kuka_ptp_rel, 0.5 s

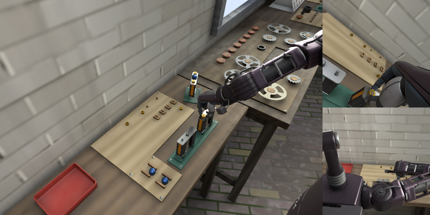R joints 109 70 -125 133 43 -65 85, 436 -243 971, 0 0 -100, 99 -15 0, 6, tips 16 27 105, 13 52 107, 5 38 59, -8 35 52, -18 34 47. Torso joints 695. Base. Camera 223 276 1536, 44 -56 -70, -79 -62 1

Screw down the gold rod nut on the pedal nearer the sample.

PTP_REL {A1 -0.07, A2 0.02, A3 -0.02, A4 0.00, A5 -0.10, A6 0.03, A7 0.03}
GRIP(0.0)
SET_thumb({thumb_x -12.1, thumb_y 7.3, thumb_z 0.2})
SET_index({index_x 11.2, index_y -7.2, index_z -0.8})
